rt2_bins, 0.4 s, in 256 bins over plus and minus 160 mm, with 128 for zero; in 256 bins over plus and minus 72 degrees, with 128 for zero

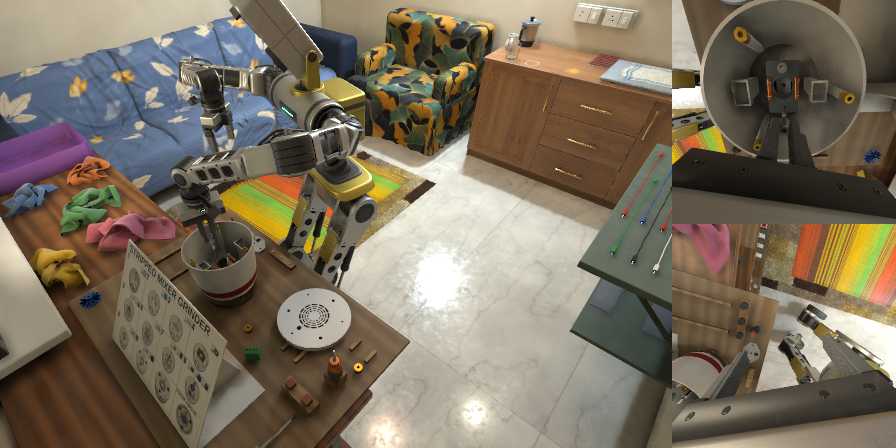R 300 -121 289, 0 0 -100, -71 -70 0, 102. L 464 189 207, 0 0 -100, 100 0 0, 14. Base. Camera 546 1041 927, -37 -65 -67, -86 52 -3

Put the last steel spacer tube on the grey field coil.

0 128 128 128 128 128 128 19 128 127 124 128 128 128 255 128 128 128
